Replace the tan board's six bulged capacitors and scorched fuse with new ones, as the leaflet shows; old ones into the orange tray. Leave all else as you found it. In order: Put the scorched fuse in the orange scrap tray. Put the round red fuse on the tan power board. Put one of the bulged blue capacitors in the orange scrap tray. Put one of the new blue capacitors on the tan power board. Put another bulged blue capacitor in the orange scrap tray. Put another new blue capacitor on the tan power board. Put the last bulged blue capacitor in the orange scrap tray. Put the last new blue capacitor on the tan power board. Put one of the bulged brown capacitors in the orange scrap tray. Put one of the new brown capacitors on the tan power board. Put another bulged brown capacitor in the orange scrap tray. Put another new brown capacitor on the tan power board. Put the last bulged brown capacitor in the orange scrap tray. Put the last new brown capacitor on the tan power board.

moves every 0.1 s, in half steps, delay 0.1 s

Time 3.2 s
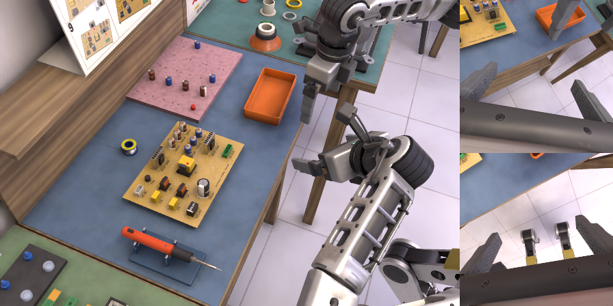C550 R552659418500600500559500580110e617616447 L552658388470566569590497543110e529644294

L524492515504510508500e497488518
L516496509502506504500e497490508
Le499496504
hold
L500500500500500500500
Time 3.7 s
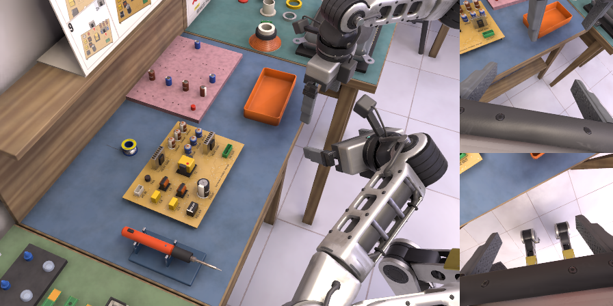C550 R552659418500600500559500580110e617616447 L555657390470564571592500539110e529642296

hold
hold
B501500507
B503500521
R498500499 L498500499 B506500539
L497500498 B508500553
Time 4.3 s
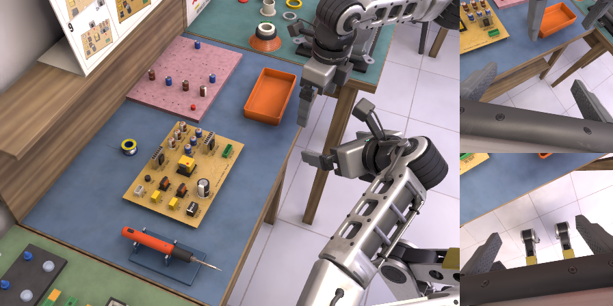C550 R545659411500600500553500585110e610616446 L550657383464564568588500547110e531642290

R500500497 B509501560
R500500497 B509501560
B507500553
B505500540
B503500522
